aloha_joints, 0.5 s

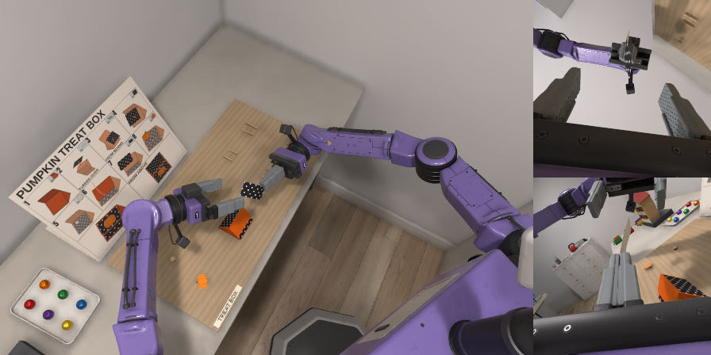R joints 76 22 73 54 40 -89 115, 554 18 175, -26 96 6, 86 26 -45, 0. L joints 80 50 89 76 3 -79 -41, 564 128 223, -9 -95 -30, 88 6 -48, 94. Torso joints 816. Base. Camera 219 327 1074, 34 -32 -88, -56 -83 8
[1.399, 0.870, 1.553, 1.335, 0.055, -1.378, -0.717, 1.00, 1.323, 0.379, 1.281, 0.945, 0.692, -1.546, 2.007, 0.00, 0.816, 0.000, 0.000, 0.000]

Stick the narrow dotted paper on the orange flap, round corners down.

[1.464, 0.698, 1.528, 1.119, 0.003, -1.689, -0.794, 1.00, 1.472, 0.405, 1.186, 1.107, 0.401, -1.359, 1.843, 0.00, 0.817, 0.000, 0.000, 0.000]
